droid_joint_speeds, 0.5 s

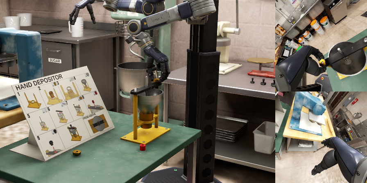R joints 61 95 -61 108 76 -90 45, 483 -238 1197, 0 0 -100, 100 0 0, 96, tips 15 -12 123, 21 106 124, 4 106 125, -13 107 122, -28 104 102. L joints 56 100 -108 102 87 -106 166, 376 361 1009, 0 0 -100, 54 -84 0, 25, tips 15 -27 125, 24 -66 126, 6 -67 126, -10 -40 66, -21 -39 60. Torso joints 643. Base. Camera 1233 1873 1419, -44 -86 -26, -89 45 0

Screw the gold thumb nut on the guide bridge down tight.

[0.00, 0.00, 0.00, 0.00, 0.00, 0.00, 0.00, 0.00, 0.000, 0.000, 0.000, 0.000, 0.000, 0.000, 0.000, 0.000, 0.000, 0.000, 0.000, 0.000, 0.000, 0.000, 0.000, 0.33, 0.03, -0.01, 0.60, -0.78, 0.37, -1.00, 0.94, 0.002, -0.041, -0.014, -0.002, 0.019, -0.007, 0.000, 0.020, -0.009, 0.000, -0.001, -0.010, 0.001, -0.002, -0.010, 0.001, 0.000, 0.000, 0.000]
